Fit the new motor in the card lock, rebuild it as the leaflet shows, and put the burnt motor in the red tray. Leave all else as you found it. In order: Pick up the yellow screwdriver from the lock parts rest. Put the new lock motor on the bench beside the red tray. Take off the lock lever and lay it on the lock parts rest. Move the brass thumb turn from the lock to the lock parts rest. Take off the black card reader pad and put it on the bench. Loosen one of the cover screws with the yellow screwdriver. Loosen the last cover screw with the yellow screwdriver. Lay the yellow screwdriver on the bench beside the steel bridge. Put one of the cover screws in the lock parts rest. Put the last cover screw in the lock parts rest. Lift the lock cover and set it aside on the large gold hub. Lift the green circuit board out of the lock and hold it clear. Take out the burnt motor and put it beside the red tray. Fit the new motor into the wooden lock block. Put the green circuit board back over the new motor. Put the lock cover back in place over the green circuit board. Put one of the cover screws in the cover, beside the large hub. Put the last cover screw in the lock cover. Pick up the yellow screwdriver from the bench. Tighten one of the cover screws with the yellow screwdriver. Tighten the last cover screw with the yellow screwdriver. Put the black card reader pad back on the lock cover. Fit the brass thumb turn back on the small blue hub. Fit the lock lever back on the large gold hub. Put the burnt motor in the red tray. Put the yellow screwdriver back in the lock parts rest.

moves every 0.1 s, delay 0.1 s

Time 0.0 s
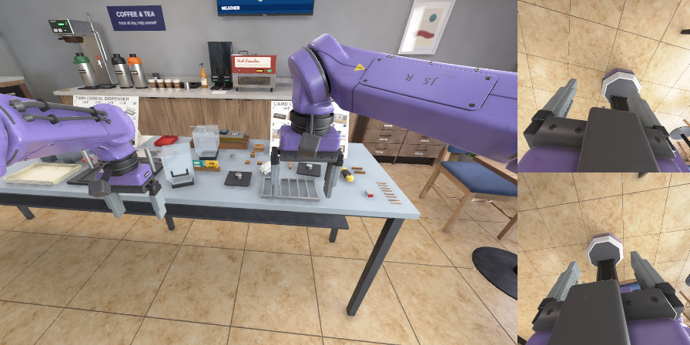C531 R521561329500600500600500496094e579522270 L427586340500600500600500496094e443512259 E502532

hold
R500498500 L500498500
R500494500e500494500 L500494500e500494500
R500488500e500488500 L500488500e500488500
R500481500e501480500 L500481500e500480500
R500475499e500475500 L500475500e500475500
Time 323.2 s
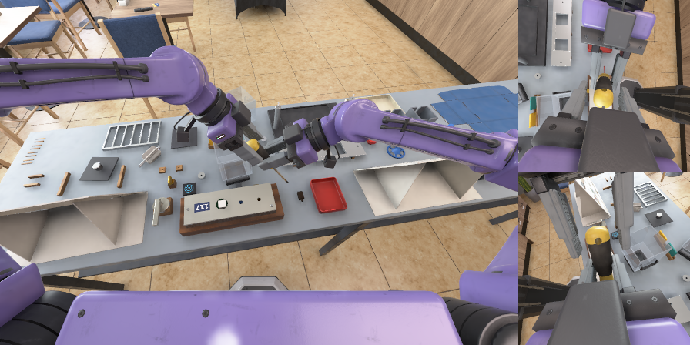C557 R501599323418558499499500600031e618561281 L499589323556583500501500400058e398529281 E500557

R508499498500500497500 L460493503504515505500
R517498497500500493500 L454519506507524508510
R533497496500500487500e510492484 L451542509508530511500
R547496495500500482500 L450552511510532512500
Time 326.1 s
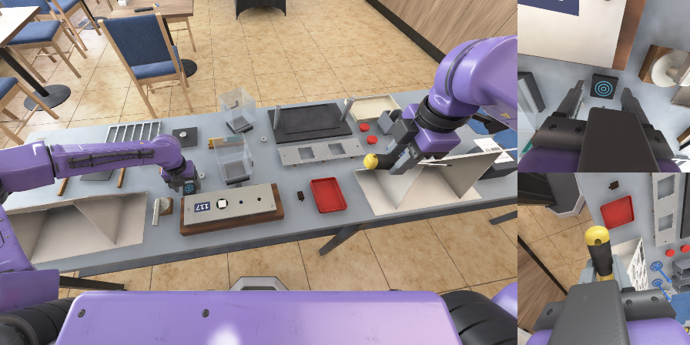C557 R575591314501600500499500600031e631555254 L435663337500600500401500484068e386565285 E500557

L500510500e501507502
Re500501501 Le501503501
hold
L500501500
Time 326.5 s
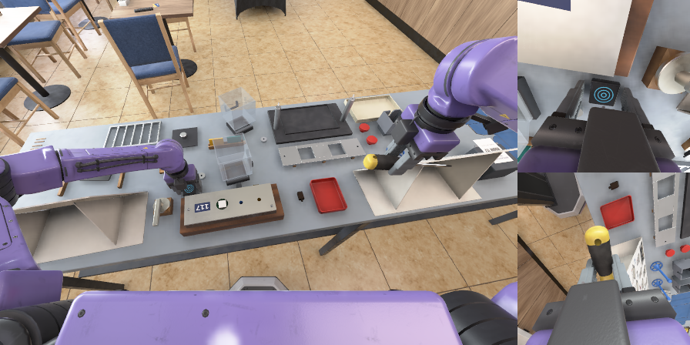C557 R575592314501600500499500600031e631555254 L436667337500600500401500484068e386567286 E500557

hold
L500500500500500500460
L500500500500500500460
L500500500500500500460
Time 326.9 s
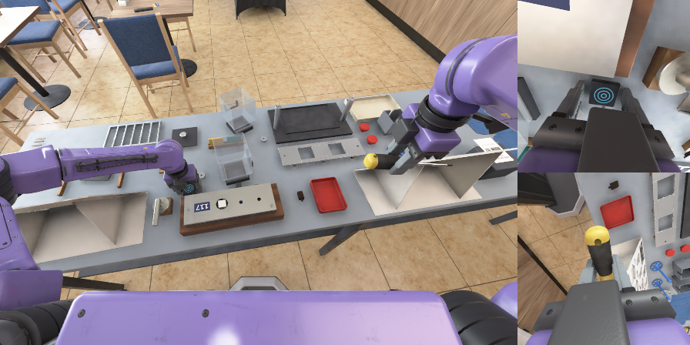C557 R575591314501600500499500600031e631556255 L435667337500600501401500484067e386566286 E500557

L500500500500500500490
L500498500500500500490
L500490500500500500490
L500479499
L500462499
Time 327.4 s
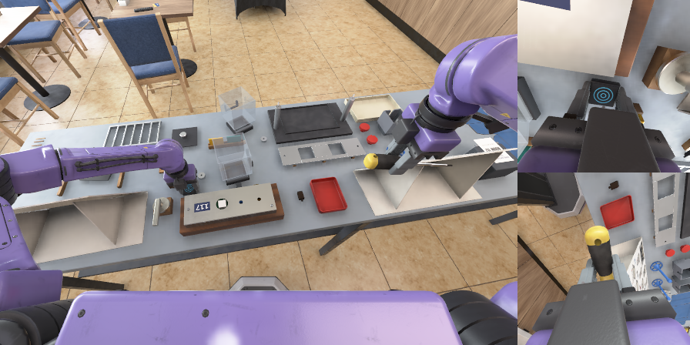C557 R575591314501600500499500600031e631556255 L436666337500600501401500484047e386566286 E500557

L501448498
L509440494e491477486
L520440487499499500500
L536454478
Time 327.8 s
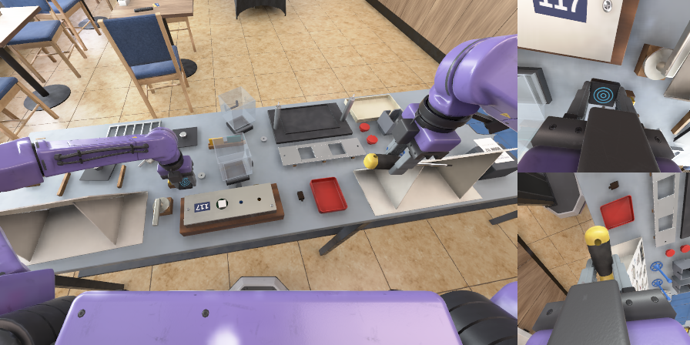C557 R575591314501600500499500600031e631556255 L437650336500600501401500484047e383558281 E500557

L549471470
L558486464499499500500
L562494461e527487523
L561499462e530490525
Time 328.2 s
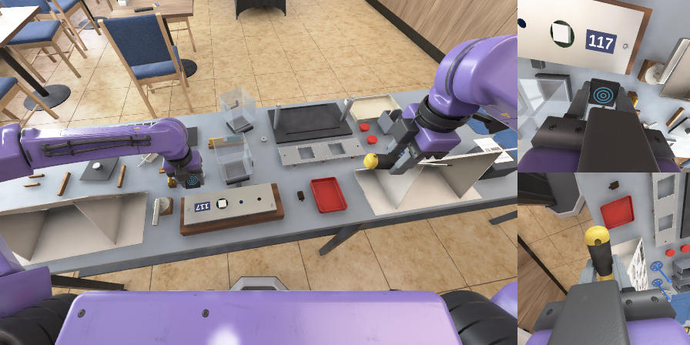C557 R575591314501600500499500600031e631556255 L452640327500600501401500483047e389552285 E500557

L556503464e531493525
L541510473500499499500e527499521
L526515483
L512513492
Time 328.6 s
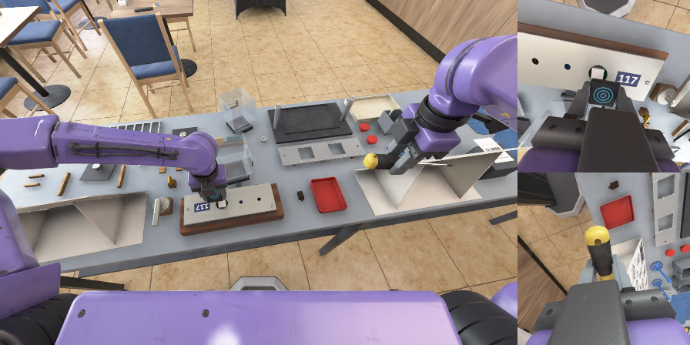C557 R575591314501600500499500600031e631556255 L468641317500600501402500483047e396550292 E500557

L504508497
L500503499500500500500
hold
hold
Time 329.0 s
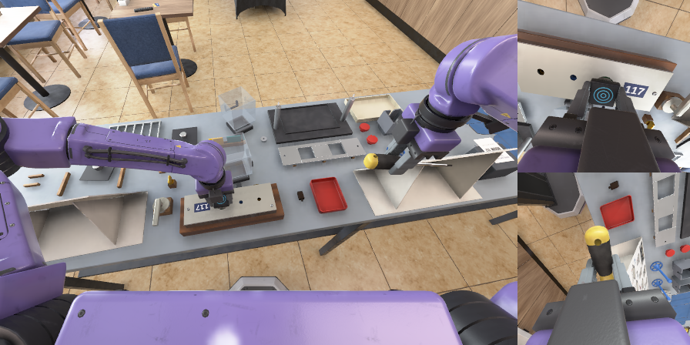C557 R575591314501600500499500600031e631556255 L471644315500600500402500482047e399551294 E500557

hold
L500502500
L500505500500501500500
L500508499
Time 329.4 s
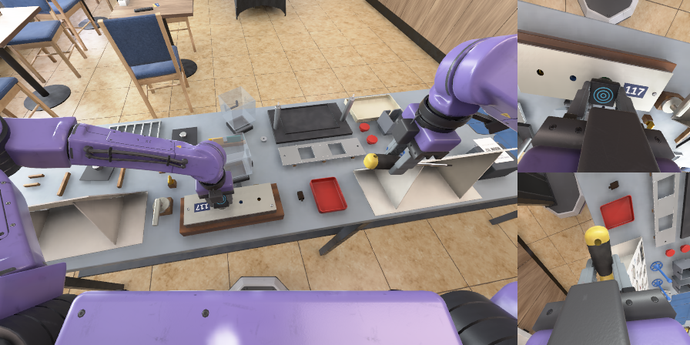C557 R575591314501600500499500600031e631556255 L471644315500600500402500482047e399552294 E500557

L500509499
L500509499
L500509500
L499508500
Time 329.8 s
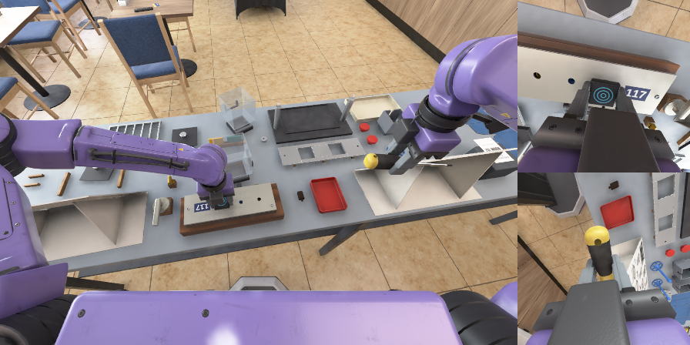C557 R575591314501600500499500600031e631556255 L471647315500600500401500483047e400553295 E500557

L499507500
L500505500
hold
hold
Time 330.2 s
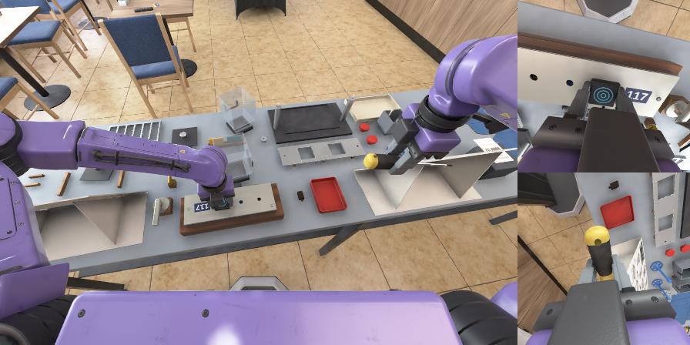C557 R575591314501600500499500600031e631556255 L471649315500600500401500483047e400553295 E500557

hold
L500502500
L500500500
L500498500
L500497500
hold
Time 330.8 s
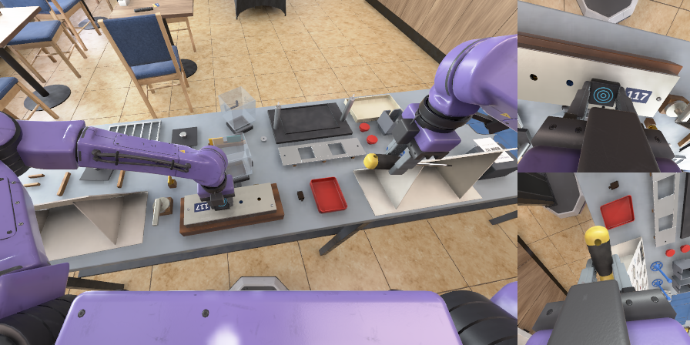C557 R575591314501600500499500600031e631556255 L471648315500600500401500483047e400553295 E500557

hold
hold
L499499501
L499500501
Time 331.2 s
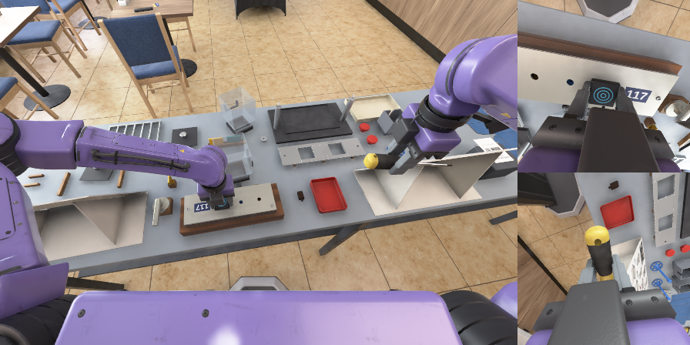C557 R575591314501600500499500600031e631556255 L471648315500600500401500483047e400553295 E500557

L498502502
L499503501500500500516
L499503501
hold
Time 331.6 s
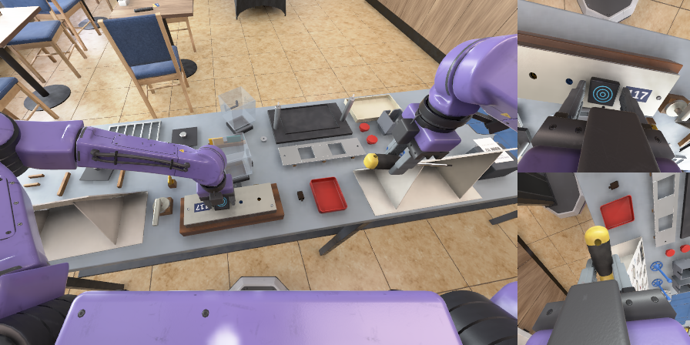C557 R575591314501600500499500600031e631556255 L470649316500600500401500483063e400553295 E500557

hold
L500499500
L500492499e495499497
L498485500
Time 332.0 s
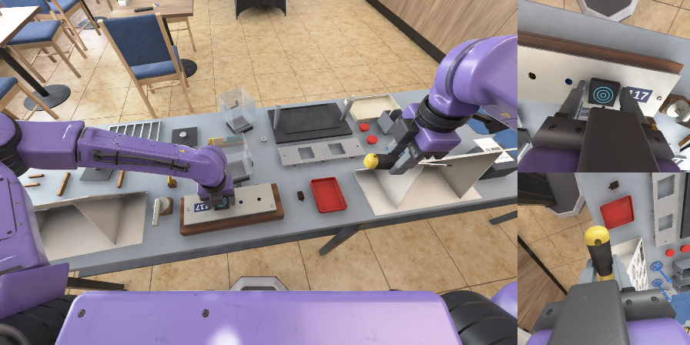C557 R575591314501600500499500600031e631556255 L470648316500600500401500483063e400553295 E500557

L491480504
L481481510
L466487518
L453496524499500500467
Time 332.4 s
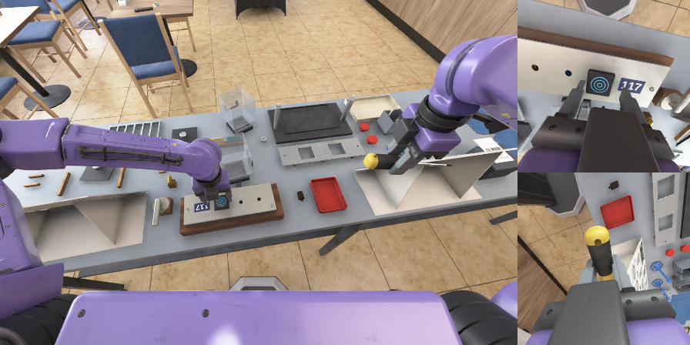C557 R575591314501600500499500600031e631556255 L467643318500600500401500483063e397552292 E500557

L444502529e469512475
L440505531e468514473
L439505531
L439505531500501500500
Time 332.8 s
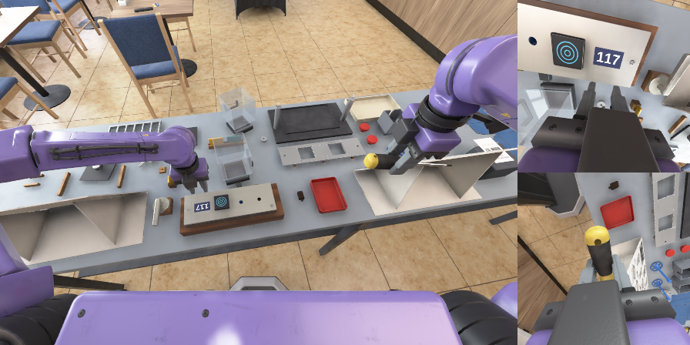C557 R575591314501600500499500600031e631556255 L447643328500600499401500483030e385555282 E500557

L439505531
L439506531
L442508529
L449510526e493512493
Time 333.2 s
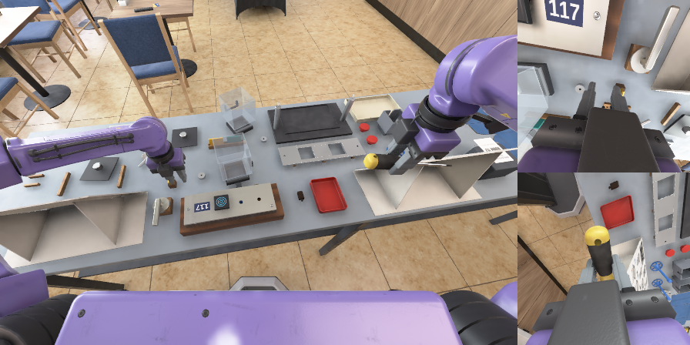C557 R575591314501600500499500600031e631556255 L428645338501600499401501484030e380558277 E500557

L464514518
L479517511501500501500
L491514505
hold
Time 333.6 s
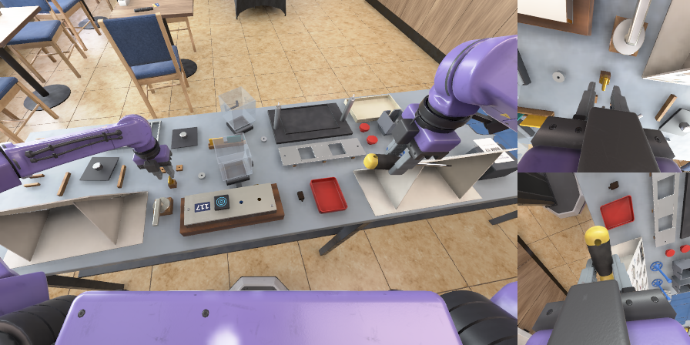C557 R575591314501600500499500600031e631556255 L419650343500600500401500484030e379561277 E500557

hold
hold
hold
L500508499
L500516500
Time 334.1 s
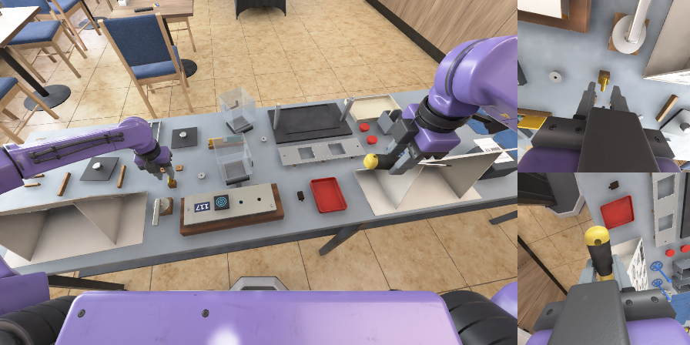C557 R575591314501600500499500600031e631556255 L418651343500600500401500484030e379562277 E500557

L500523499
L500523500
L499517500
hold
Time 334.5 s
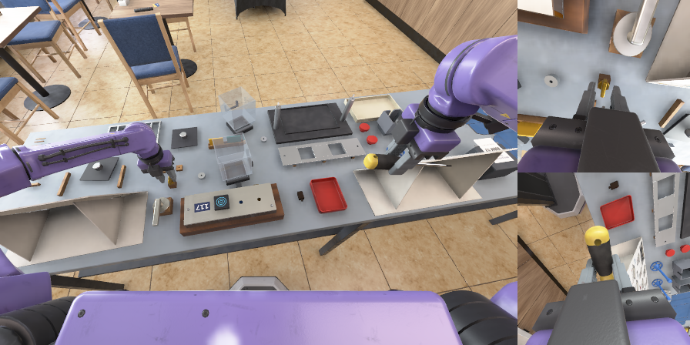C557 R575591314501600500499500600031e631556255 L418658343500600500401500484030e381564279 E500557

hold
hold
hold
L500500500500500499470
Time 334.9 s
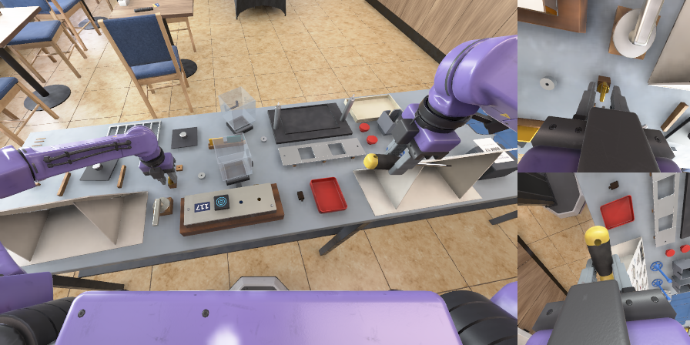C557 R575591314501600500499500600031e631556255 L418659343500600500401500484030e381564279 E500557

hold
hold
hold
L500496500
L500488500
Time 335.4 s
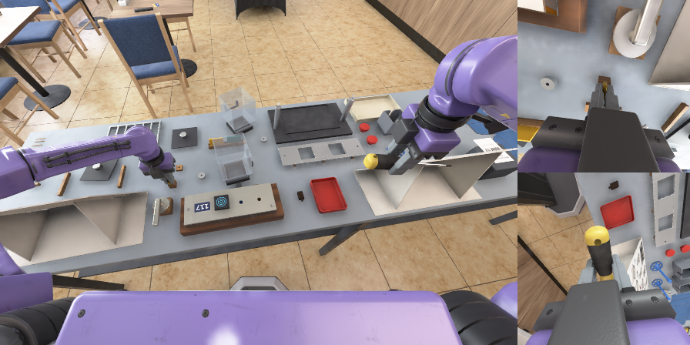C557 R575591314501600500499500600031e631556255 L418659343501600500401501484007e381564279 E500557

L500476500
L500466500
L502455499e494487489
L506445497e493484486
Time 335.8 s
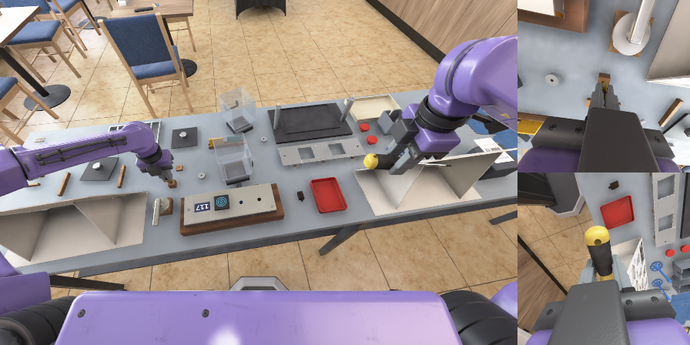C557 R575591314501600500499500600031e631556255 L418652343501600500401501484007e379561276 E500557

L519446492e497483491
L537457485e503484500
L553474479
L564487475500500501500
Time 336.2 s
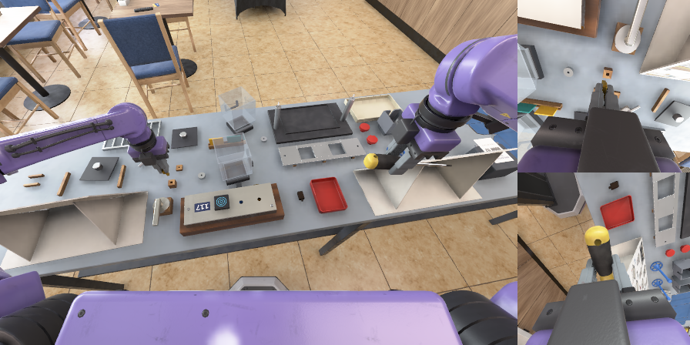C557 R575591314501600500499500600031e631556255 L425636340501600500401501484007e379556275 E500557

L567495474
L568498473
L568499473e529487528
L569500472e534488530
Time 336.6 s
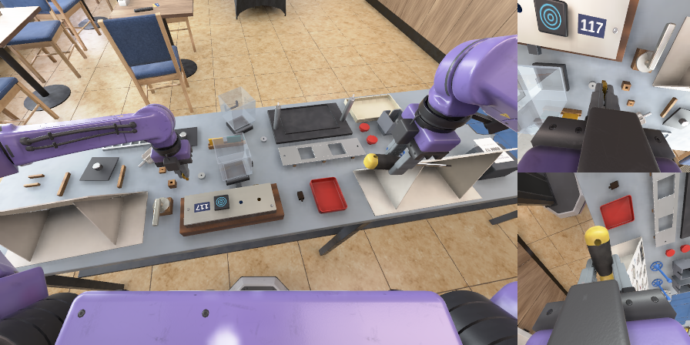C557 R575591314501600500499500600031e631556255 L446634332499600501401500484007e386550283 E500557

L569500473500499499500e539489531
L569500473e543489531
L568501473e546490529
L565502474e548492527
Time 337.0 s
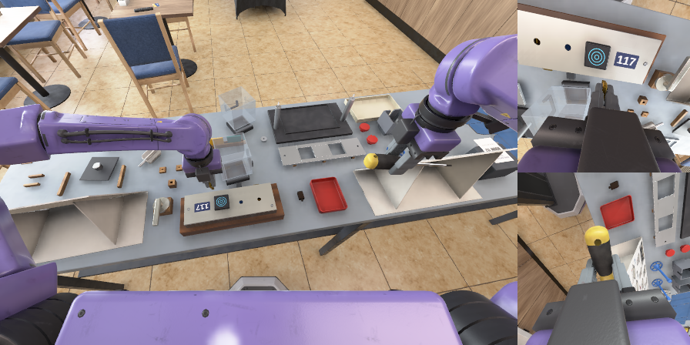C557 R575591314501600500499500600031e631556255 L468634324499600501401500483007e400547293 E500557

L553507479
L536513486
L519515493
L507511497
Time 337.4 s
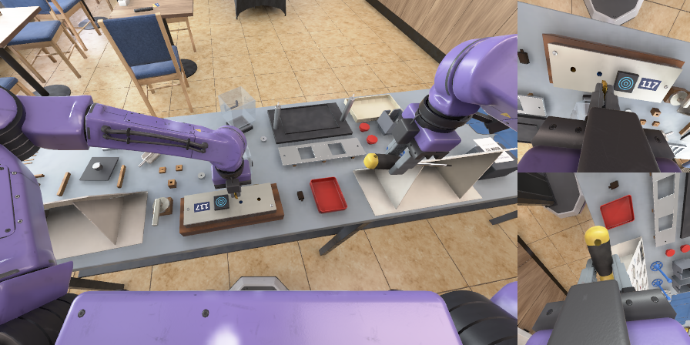C557 R575591314501600500499500600031e631556255 L484636317500600501401500483007e411546299 E500557

hold
hold
hold
hold
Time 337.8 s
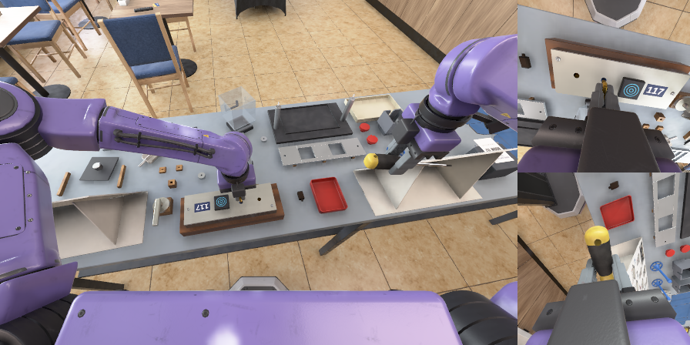C557 R575591314501600500499500600031e631556255 L486638317500600501402500483007e412547299 E500557

L500503501499500500500
L500506501
L500509501
L500511501
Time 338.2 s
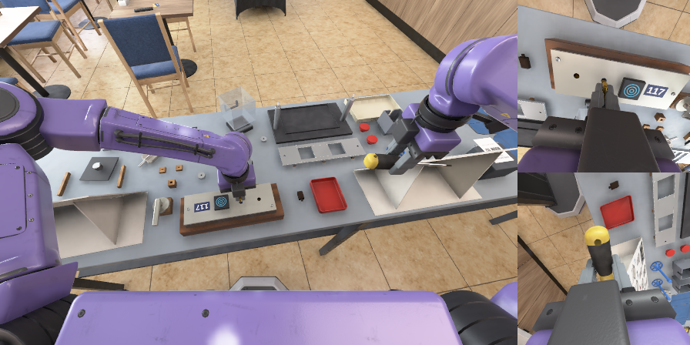C557 R575591314501600500499500600031e631556255 L486640317500600500402500483007e412548300 E500557

L500511500
L500510500
L500507499
hold
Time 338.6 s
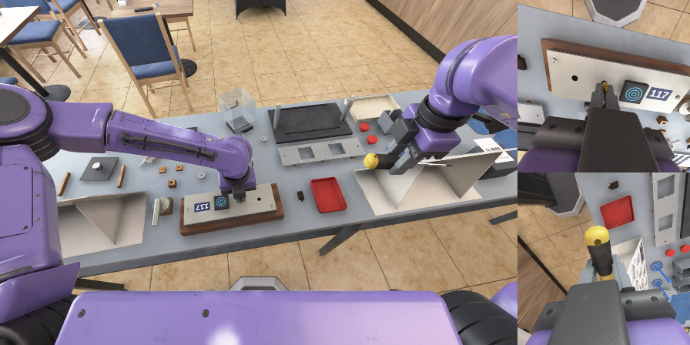C557 R575591314501600500499500600031e631556255 L486643317500600500402500483007e413549301 E500557

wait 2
L500500500
hold
L500502500
L500505500
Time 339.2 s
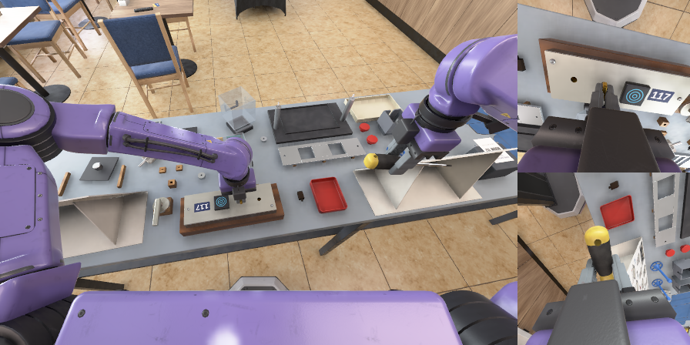C557 R575591314501600500499500600031e631556255 L486644317500600500402500483007e413549301 E500557

L499508500
L499510500
L500508500
L500505500
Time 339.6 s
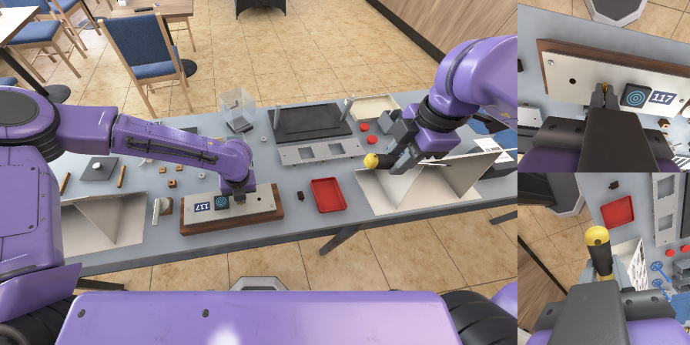C557 R575591314501600500499500600031e631556255 L486646317500600500402500483007e414551301 E500557

L500502500500499500516
hold
L500501500
L500500500500500500500
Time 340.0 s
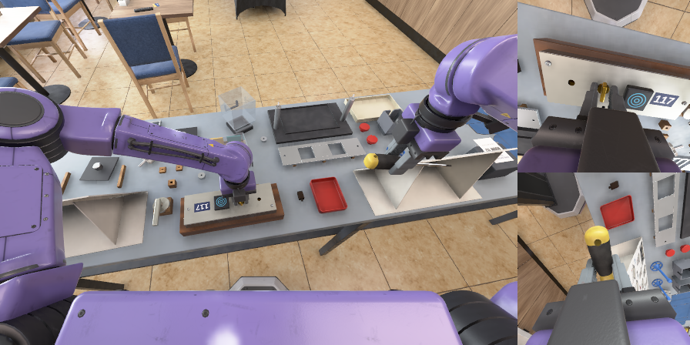C557 R575591314501600500499500600031e631556255 L486647317500600500402500482023e414551302 E500557

L500496499e497500499
L500489499e496497498
L495482500e490492494
L487478500e484489490
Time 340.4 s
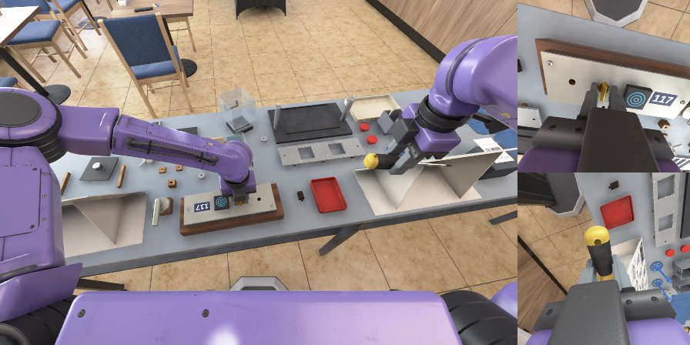C557 R575591314501600500499500600031e631556255 L485645317500600500402500482023e413550301 E500557

L472482500e471491484
L456490500e459497478
L442499500500501500513e449503471
L435503500e447508466
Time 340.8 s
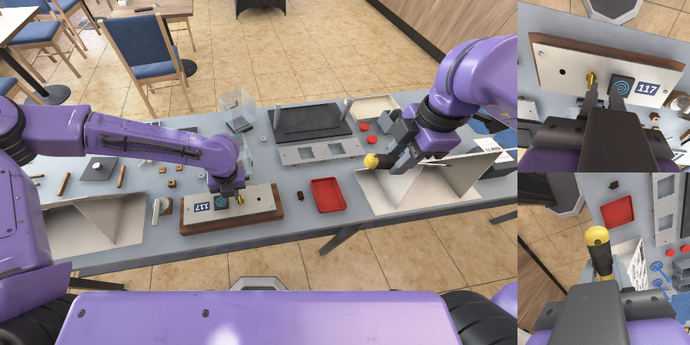C557 R575591314501600500499500600031e631556255 L474640317500600500402500482031e401549295 E500557

L432505500e447511461
L432505500e448513456
L432505499e453514453
L432505499e457516450
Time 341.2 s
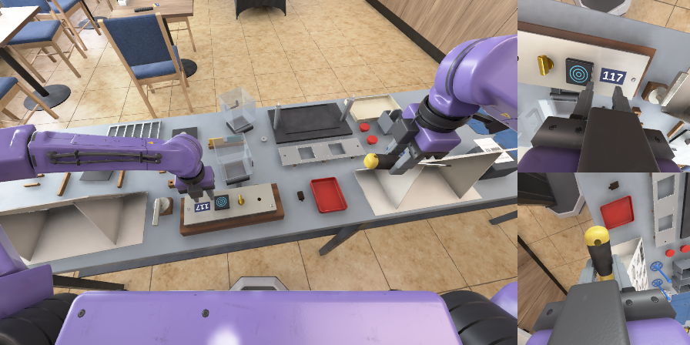C557 R575591314501600500499500600031e631556255 L452642317501600500401501483036e384552281 E500557

L431505500e461519448
L431506500e466523447
L433506499
R500500500 L436506499500501501500
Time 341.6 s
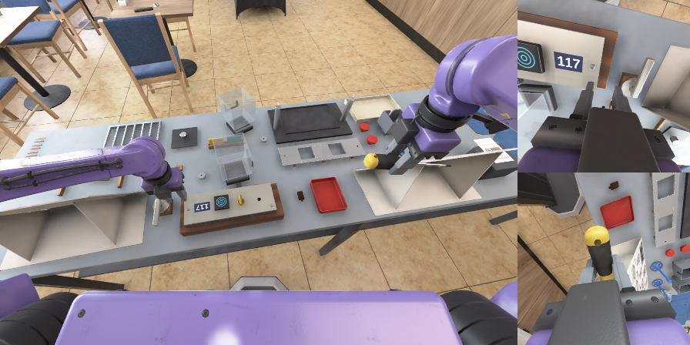C557 R575591314501600500499500600031e631556255 L431643317501600500401501483036e372559264 E500557

L448507500
L464511500
L479512500
hold
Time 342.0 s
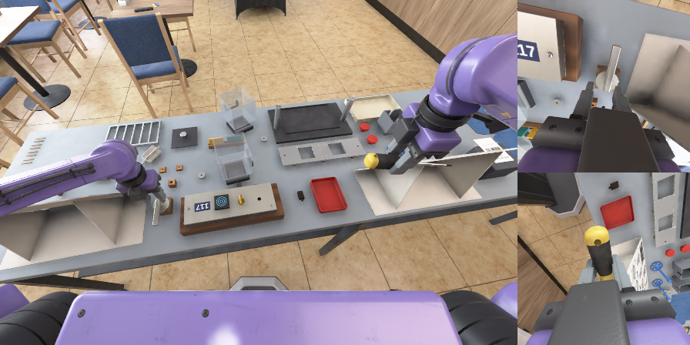C557 R575591314501600500499500600031e631556255 L418646317501600500401501484036e369564255 E500557

hold
hold
L500501500
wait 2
L500500500
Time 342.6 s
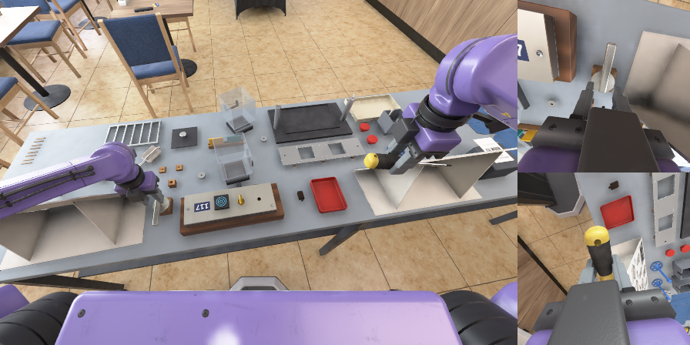C557 R575591314501600500499500600031e631556255 L416647317500600500401500484036e368564254 E500557

Le502494503
Le503486505
Le505477509
Le507470510
Le511464514
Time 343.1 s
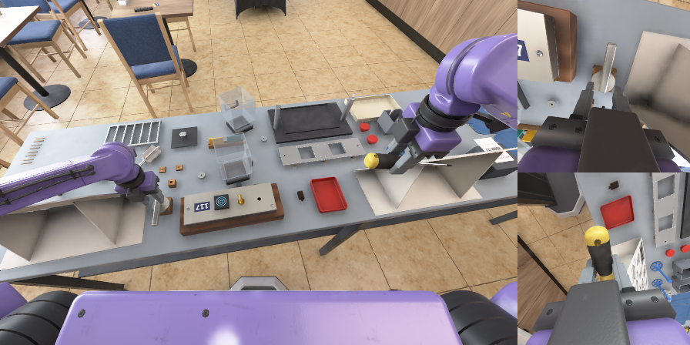C557 R575591314501600500499500600031e631555255 L416648317500600500401500484036e370559256 E500557

Le515458516
Le520454519
Le526451522
Le531450523
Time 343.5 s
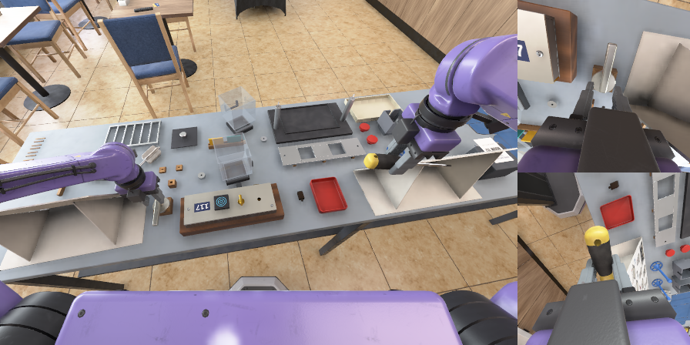C557 R575591314501600500499500600031e631556255 L416648317500600500401500484036e375545262 E500557

Le537452524
Le540455523
Le543460523
Le536470518
